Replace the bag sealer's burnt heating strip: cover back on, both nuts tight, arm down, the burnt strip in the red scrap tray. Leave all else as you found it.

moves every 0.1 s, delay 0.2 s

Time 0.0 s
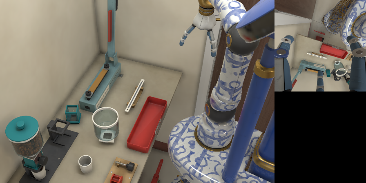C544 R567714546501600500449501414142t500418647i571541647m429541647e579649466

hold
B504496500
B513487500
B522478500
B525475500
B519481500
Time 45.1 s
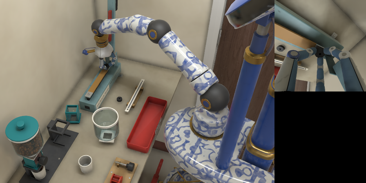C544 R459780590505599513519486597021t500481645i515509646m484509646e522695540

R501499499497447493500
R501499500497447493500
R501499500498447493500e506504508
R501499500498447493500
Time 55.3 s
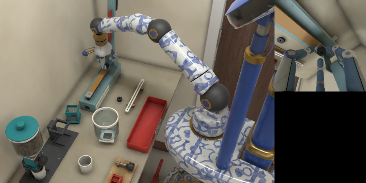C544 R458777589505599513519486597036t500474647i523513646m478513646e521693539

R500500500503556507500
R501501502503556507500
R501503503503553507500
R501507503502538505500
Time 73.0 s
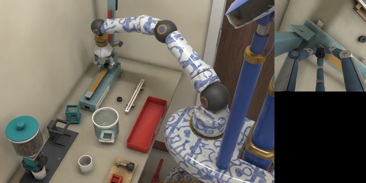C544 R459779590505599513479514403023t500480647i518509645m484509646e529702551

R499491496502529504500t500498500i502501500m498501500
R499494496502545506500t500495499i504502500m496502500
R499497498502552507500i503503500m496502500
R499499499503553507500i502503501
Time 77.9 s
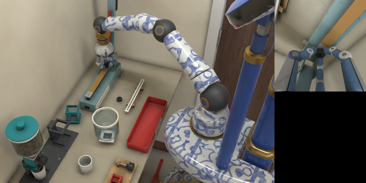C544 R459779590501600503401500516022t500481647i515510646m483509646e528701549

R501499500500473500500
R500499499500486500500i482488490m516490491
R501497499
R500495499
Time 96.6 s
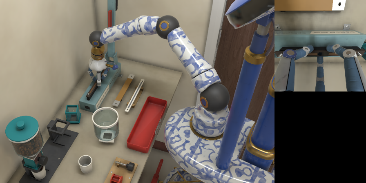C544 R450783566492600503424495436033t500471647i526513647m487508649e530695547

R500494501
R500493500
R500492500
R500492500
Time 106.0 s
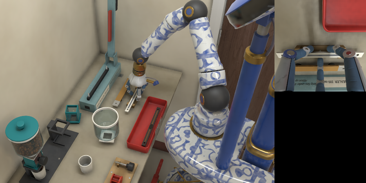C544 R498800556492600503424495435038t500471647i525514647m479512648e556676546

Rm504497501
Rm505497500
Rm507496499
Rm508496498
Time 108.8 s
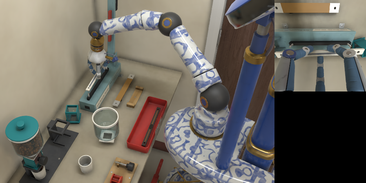C544 R451771566492600502424496435033t500471646i526514647m487508649e532690545

R500507500499502501500
R500514500498503501500
R500516501
R500514500
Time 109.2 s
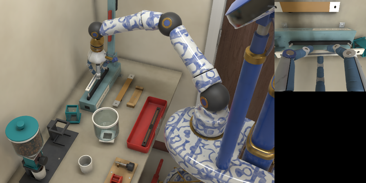C544 R450772566491600502423495436033t500471646i526514647m487508649e532690545

R500511500500500501500
R500509500
R501509500
R500510500
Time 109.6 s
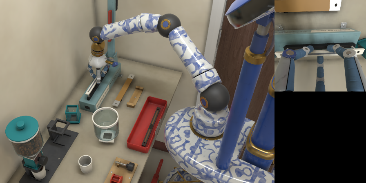C544 R450779566491600501422493437033t500471646i526514647m487508649e531692547

R500510500
R500508500
R500504500
R500501500
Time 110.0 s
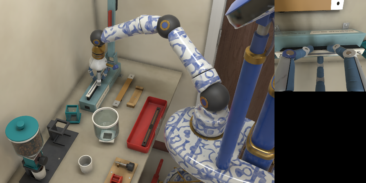C544 R450783566490600501422493438033t500471646i526514647m487508649e531694547

hold
hold
Ri499501500m503498499
Rt500501500i499500500m501500500
Rt500499500i501501500m499501500
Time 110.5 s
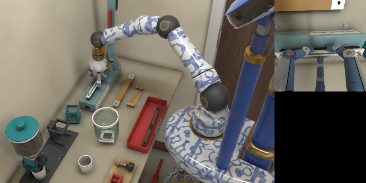C544 R450784566490600501422493438033t500471646i526514647m487508649e531695547

Rt500498500i502501500m499501499
Rt500497500i503502500m498501499
Rt500496500i503502500m498501499
Rt500495500i504503500m494503499
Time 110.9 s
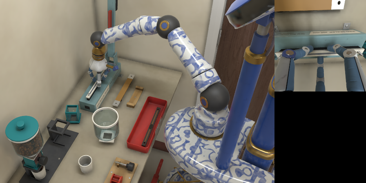C544 R450784566490600501422493438036t500470646i527514647m485509649e531695547

Rt500497500i501502499m491505498
Rt500501500i499500499m489506498
Rt500503500i497499500
Rt500503500i497499500
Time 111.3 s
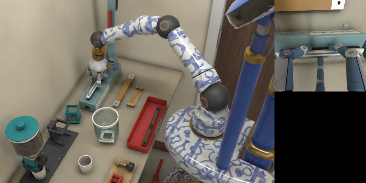C544 R450784566490600501422493438046t500466647i530517647m479512648e531695547

Rm498501500
hold
hold
R502492499t500497500i503502500m497501500
R506484499
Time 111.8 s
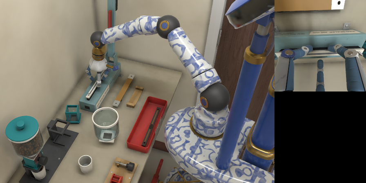C544 R450784566490600501422493438047t500469646i527516647m473516647e531695547

R518482499t500497500
R532485500500499499500
R544492501501498499500e536476502
R551500501501498499500
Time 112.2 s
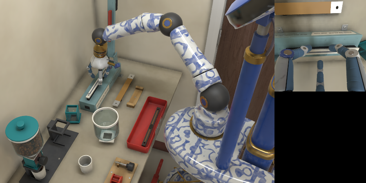C544 R454779566490600501422493438052t500466646i530517647m470517647e535690547

R549509501500498499500
R542515502500498499500
R530515502
R520511501500499499500
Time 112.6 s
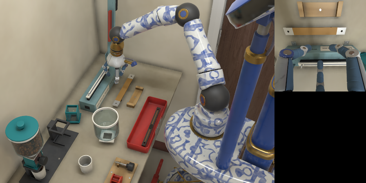C544 R474779566491600503424495435053t500465647i530517647m470517647e550680547

R510506500
hold
hold
hold
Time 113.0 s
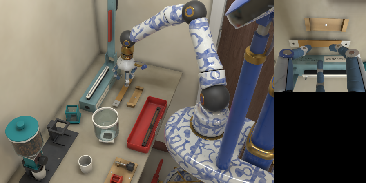C544 R484784567491600503425496434053t500465647i530517647m470517647e555678547

R500505500
R500512500
R499520500500501500500
R499525500
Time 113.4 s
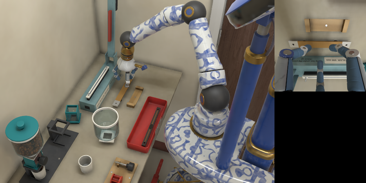C544 R484786567492600503425496434053t500465647i530517647m470517647e555679548

R499525500500501500500
R500522501
R500517500
R501512500
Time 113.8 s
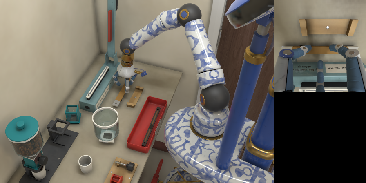C544 R483796567492600503424495435053t500465647i530517647m470517647e551683550

R500506500
hold
hold
hold
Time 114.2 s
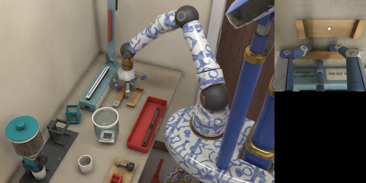C544 R483800567492600503424495435053t500465647i530517647m470517647e549686552

Rm504498501
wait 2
Rm504498501
Rm504498501
Rm504498501
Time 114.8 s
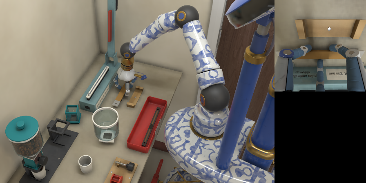C544 R483800567492600503424496435051t500465647i530517647m474515648e549686552

Rm504498501
Rm504498501
Rm504498501
Rm504497501
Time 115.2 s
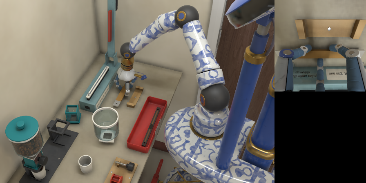C544 R483800567492600503424496435048t500465647i530517647m477513649e549686552

Rm504497501
Rm504497500
Ri499500500m506496499
R500496500
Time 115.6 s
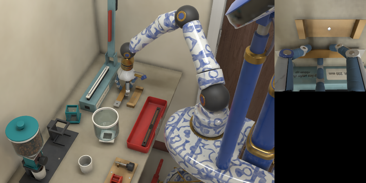C544 R483800567492600503424495435047t500465647i531517647m479512651e549686552

R500492500m505497499
R500488500e506496499
R499483500i498501500
R498474501
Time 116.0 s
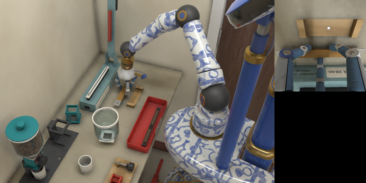C544 R483798567492600503424496435046t500465647i531517647m480511652e550685551

R496467501
R490463500
R484463498
R475468494
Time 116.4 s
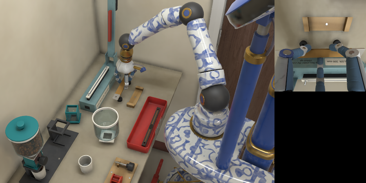C544 R482786567492600503424496435046t500465647i531517647m480511652e553681549

R467475491
R462483492
R460488495
R461492500
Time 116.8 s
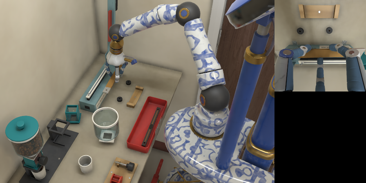C544 R470773564492600503424496435046t500465647i531517647m480511652e549678545

R465495504e474521502
R473498506
R482499505
R491499503
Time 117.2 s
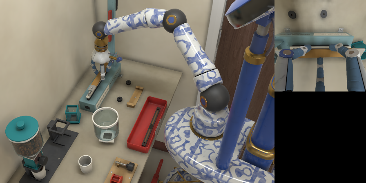C544 R454770565492600502424496435046t500465647i531517647m480511652e536686545

hold
hold
hold
R501509499501501503500
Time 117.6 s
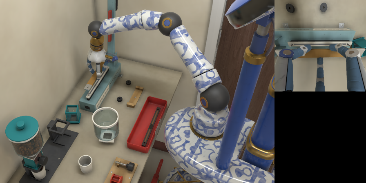C544 R451770566492600503424496435046t500465647i531517647m480511652e532689545

R502517499501502505500
R502517499501502504500
R501514500
R500512500
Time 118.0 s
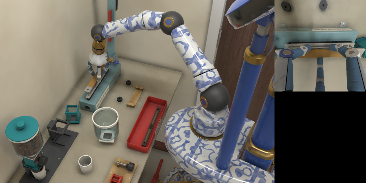C544 R451775566488599504423493436046t500465647i531517647m480511652e534689545

R500509500
R500507500
R500507500
R500506500
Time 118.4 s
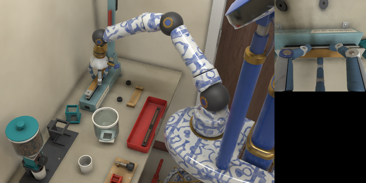C544 R451780566487599504423493437046t500465647i531517647m480511652e534690546

R500505500
R500503500
hold
hold
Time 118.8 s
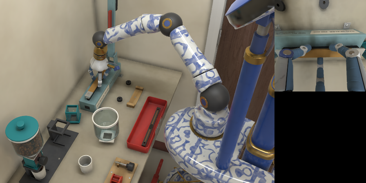C544 R451782566487599504423493437046t500465647i531517647m480511652e533691547

hold
Ri499501500m503498499
Ri499500500m501500500
Rt500499500i501500500m499500500
Rt500498500i502501500m499501500
Rt500497500i503502500m498501499
Rt500496500i503502500m498501499
Rt500493500i506504500m495503498
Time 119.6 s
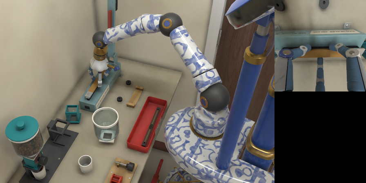C544 R451782566487599504423493437049t500464647i532517647m479512652e533691547

Rt500496500i503503500m494503497
Rt500499500i501502500m492505497
Rt500502500i498500500m491505497
Rt500504500i496498500
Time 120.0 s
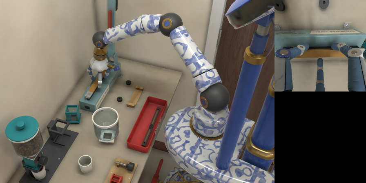C544 R451782566487599504423493437059t500458647i537520647m475514649e533691547

Rt500504500m496502499
hold
hold
hold
R502492499t500504500i495498500m505498500
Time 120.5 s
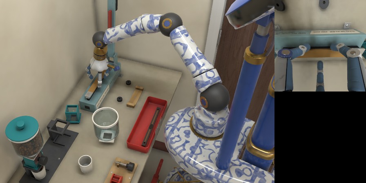C544 R451782566487599504423493437060t500462647i533519647m467519647e533691547

R506485499t500505500i495497500m505497500
R517484503499504499500t500505500i495497500m505497500
R530487508498508498500t500505500i495497500m505497500
R542494513497511497500t500502500i497498499m503498499
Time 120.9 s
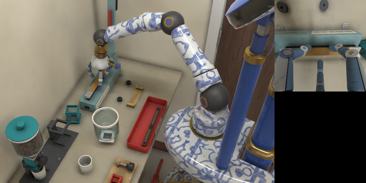C544 R453778565487599504422493437051t500466647i529517647m471517647e535689546

R548502516497513496500t500507498i491495497m509495497e528489506
R546513520497514495500t500502499i497498499m503499499
R541523522497514495500t500507498i492495497m509495497
R533529521498513495500t500499501i503502501m497502501
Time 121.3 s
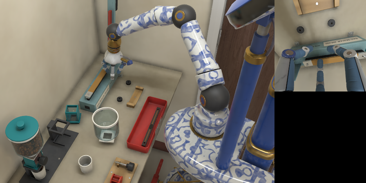C544 R471777572492600503412494452038t500472646i523513645m477513646e545682547

R526529520498512496500
R518524515499509497500m495503502
R512516510500506498500i502501501
R506508504
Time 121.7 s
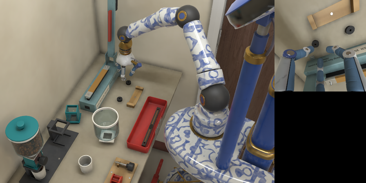C544 R485790581498600500405498470039t500472646i524514646m477514646e550686552

R502502502500501499500
hold
hold
R499505499500495500500
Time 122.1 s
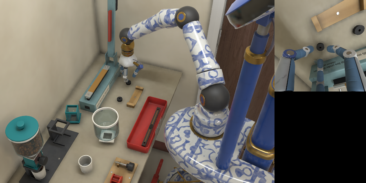C544 R487793583500600500403500474041t500472646i525514646m475514647e550688553

R499511499500491500500
R499516500500488500500
R500519500500487500500
R500517500500492500500
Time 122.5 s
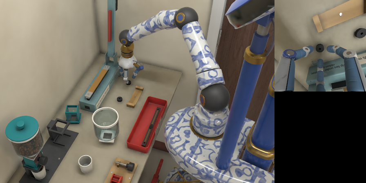C544 R487796582500600500406500465041t500472646i525514646m475514647e549689554

R500512500
R500506499
hold
hold
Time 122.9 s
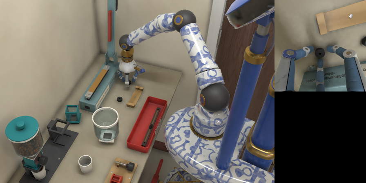C544 R487802582501600500410500456041t500472646i525514646m475514647e548694556

hold
Rt500505500i496498500m504498500
hold
Ri496498500m504497500
Rt500505500i496498500m504497500
R500500500500499500500t500504500i496498500m504497500
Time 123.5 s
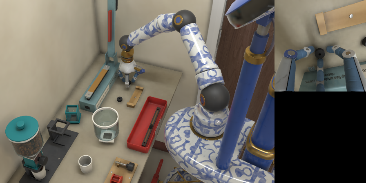C544 R487803582500600500410500456035t500475646i522513646m478513647e548694556

Rt500504500i496498500m504498500
Rt500505500i496497500m505498500
Rt500499500i496497500m500500499
Rt500502499i498498499m503498498
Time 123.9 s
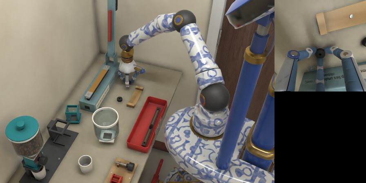C544 R487803582500600500410500456026t500480647i518511646m481511647e548694556

Rt500507496i491495495m509494495
Rt500511496i489494494m513492494
Rt500510496m512493495
R500495500
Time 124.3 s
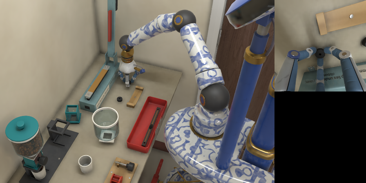C544 R487803582500600500410500456024t500480646i517509647m482510646e548694556

R500487500
R498477500500501501500e507490496
R494466499e506486494
R489458499500502500500e501485491
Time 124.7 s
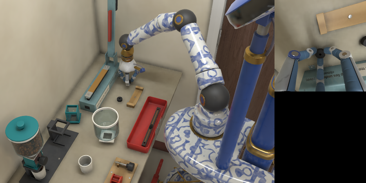C544 R487800582500600500410500456022t500481646i516509646m483510646e548693556

R483453500
R474456502500503500500t500510496i488493494m513492494
R465463507500503500500t500511495i487493493m514491493
R459473511500503499500t500513494i485492492m516490491
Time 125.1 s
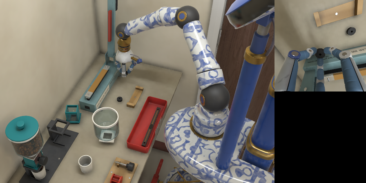C544 R482783582500600500409500458022t500481646i516509646m483510646e549686552

R458483513
R464490511500502500500
R474495509
R484497506
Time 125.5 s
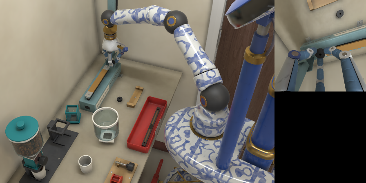C544 R466770586501600500408500462022t500482646i516510646m483510646e536692550

hold
Rt500508496i490494495m511493494
Rm511493495
hold
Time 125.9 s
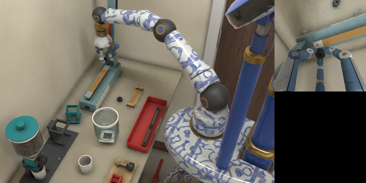C544 R458768589500600500407500463022t500482646i516510646m483510646e528699548

R501504502t500510496m512493494
R504512505
R504518505
R502519503
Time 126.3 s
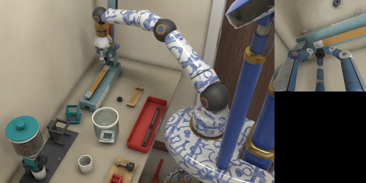C544 R458769589500600500407500463022t500481646i516509646m483510646e528700548

R500516501
R500511500
R500507499
R500506500
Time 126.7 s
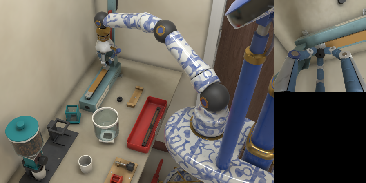C544 R459777591500600500407500463022t500481646i516509646m483510646e528702550

R500504500503513500500
R500501499507536499500e498490494
R500500498509552499500t500511495i486493493m513491493
R499500499509557501500t500512495i485492492m514489492
